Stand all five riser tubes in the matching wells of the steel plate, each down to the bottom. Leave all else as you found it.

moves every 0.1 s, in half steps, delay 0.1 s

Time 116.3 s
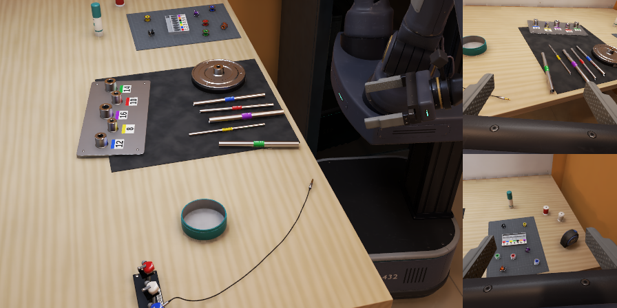C539 R523657716408540499493488599110e650641691 L570698531407532516515495599110e615627580

hold
L499500503
L493506511499506496500
R499500503 L485516524497516491500
L478528541495524487500
L475540555493534481500
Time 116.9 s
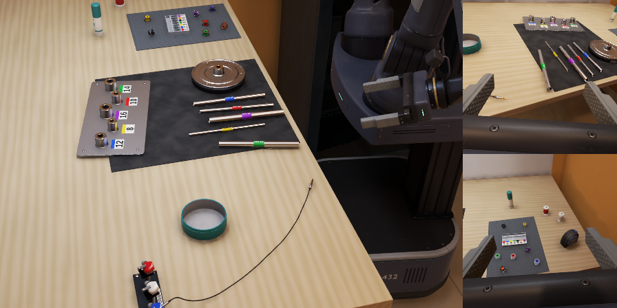C539 R523657716408540499493488599110e650641691 L568700535410536522522496597110e616627580

L475548568488544477500
L478554577480554473500
L486558581473560471500
L493562578465570472500
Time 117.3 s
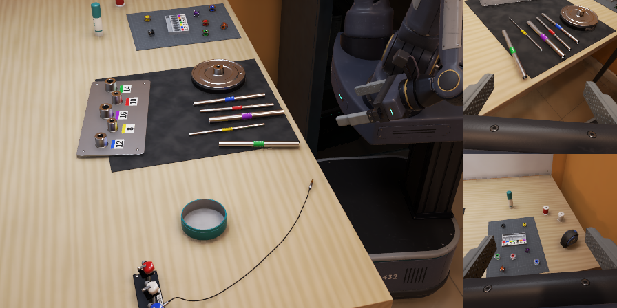C539 R523657716408540499493488599110e650641691 L563711550430555546554499584110e618627580

L502560567455576475500
L504556549447580480500
L500550532439584487500
L487538513435586495500
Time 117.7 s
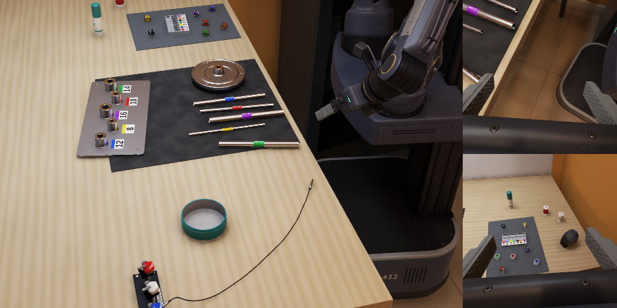C539 R523657716408540499493488599110e650641691 L563724563471582550592509539110e620627580

L472526499432588504500
L450512490432588513500
L428498489435586520500
L408486496437586526500
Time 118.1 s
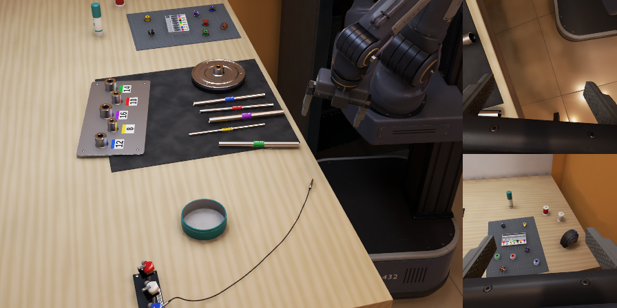C539 R523657716408540499493488599110e650641691 L555729562488598516593516468110e622628578

L397474508443580530500
L394464524452574533500
L403462538462568532500
L416462544469558527500
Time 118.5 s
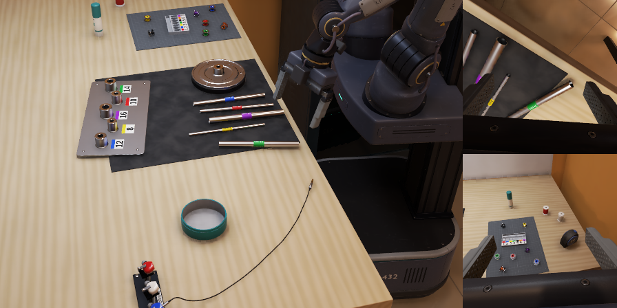C539 R523657716408540499493488599110e650641691 L533723566467594490554510417110e620628575

L432464547475548526500
L447470544482538521500
L468480530490524514500
L484490516494512508500
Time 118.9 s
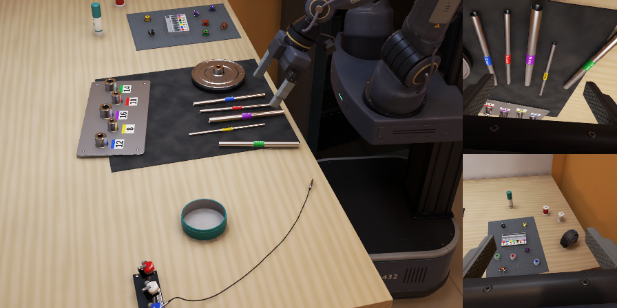C539 R523657716408540499493488599110e650641691 L519716575448585489522501402110e618629573

L496496506
L500500500500500500500
hold
hold
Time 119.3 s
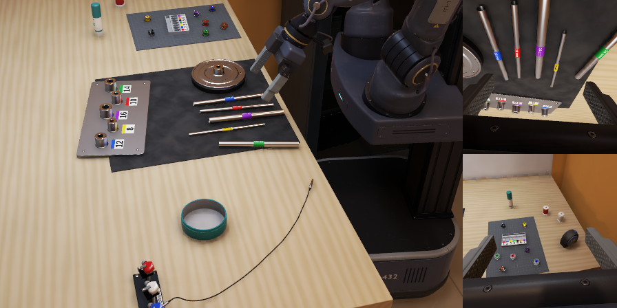C539 R523657716408540499493488599110e650641691 L518715576446583489519500402110e618629573

L496502499500500500493
L491506499500500500472
L484514497
L477520495500500500460
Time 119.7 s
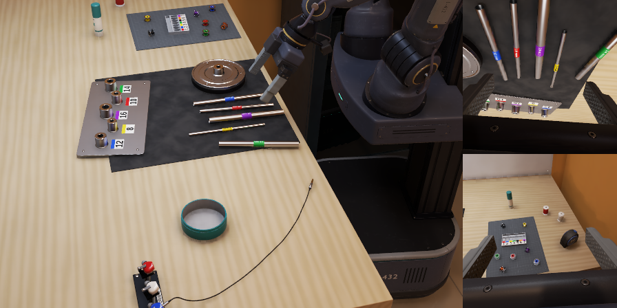C539 R523657716408540499493488599110e650641691 L517717576446583489519500402106e615629572

L471528495500500500460
L469536496500500500460
L471540495500500500468
L473540495500500500475
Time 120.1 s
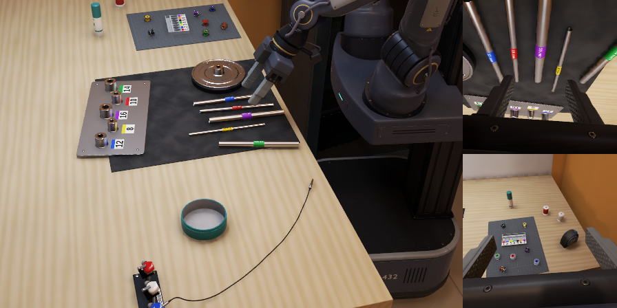C539 R523657716408540499493488599110e650641691 L510724575446584490519500402048e604631566

L480532496
L489520498
hold
L500502500
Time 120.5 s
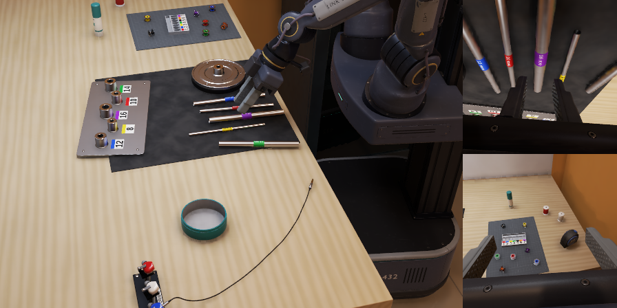C539 R523657716408540499493488599110e650641691 L506730574446584490519500402031e598633564

hold
hold
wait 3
L502496499
hold
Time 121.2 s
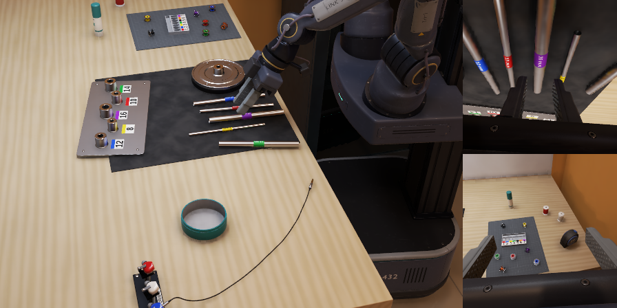C539 R523657716408540499493488599110e650641691 L506730574446584490519500402031e598633564

hold
hold
L490504501
L478512499
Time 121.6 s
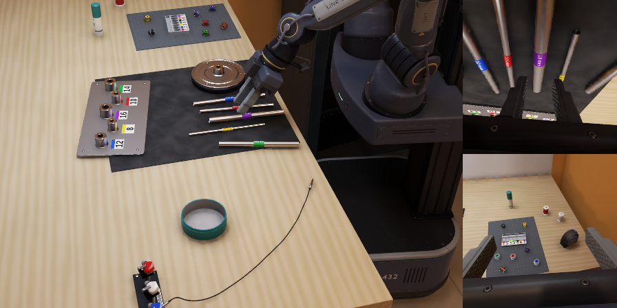C539 R523657716408540499493488599110e650641691 L506729574446584490519500402031e597633563

L473522496
L476530498501498502500
L483528500
L492520501500500500500
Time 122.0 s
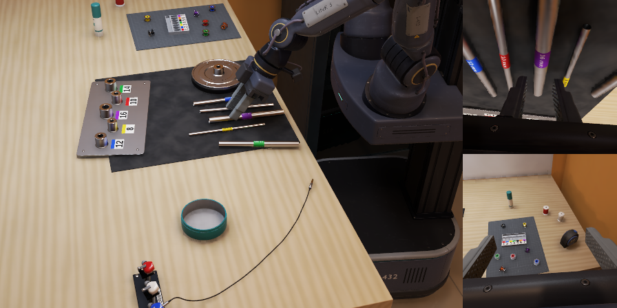C539 R523657716408540499493488599110e650641691 L501735573446583489520500402031e589636561

L498512501
L502508499
hold
hold
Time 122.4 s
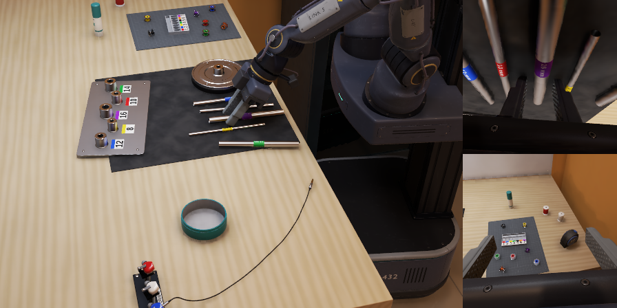C539 R523657716408540499493488599110e650640691 L500737573446583489519500402030e588636561

hold
L503502501500500500469
hold
hold
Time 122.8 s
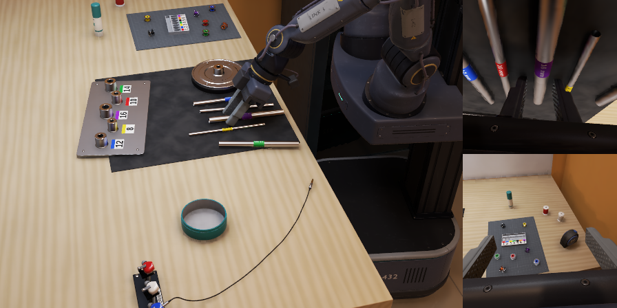C539 R523657716408540499493488599110e650641691 L500737573445583489519500402031e588636561

hold
hold
hold
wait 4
L501492502
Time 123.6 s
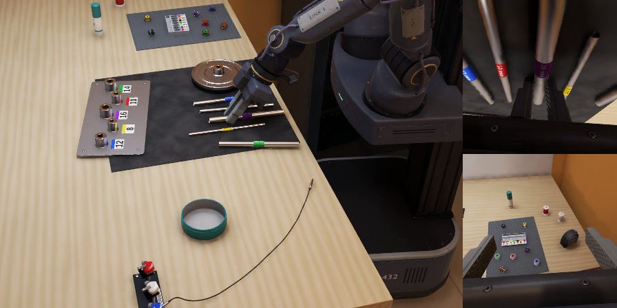C539 R523657716408540499493488599110e650641691 L500737573445583489519500402015e588636561

L501482502
L494464500496508499500
L487452500489518499500
L475450502477532501500
